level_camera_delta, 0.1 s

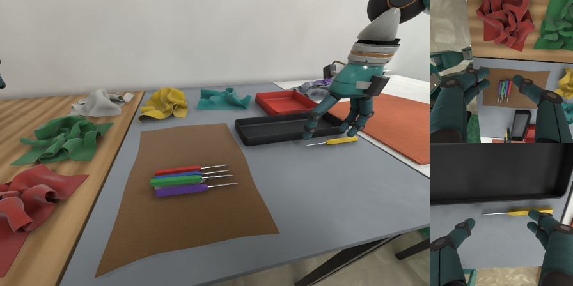R 271 202 305, 0 100 0, 98 0 19, 92, tips 0 -55 146, 12 54 147, -12 54 147. L -222 38 134, 0 100 -1, -21 1 98, 39, tips 0 29 145, 12 -28 146, -12 -28 146. Base. Head -12 38. Camera 248, 0 61 79, 100 0 0

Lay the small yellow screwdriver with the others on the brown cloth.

R500507500500500500501t500500500i500501500m500500500 L500500500500500500501t500500500i500500500m500500500 B500500500
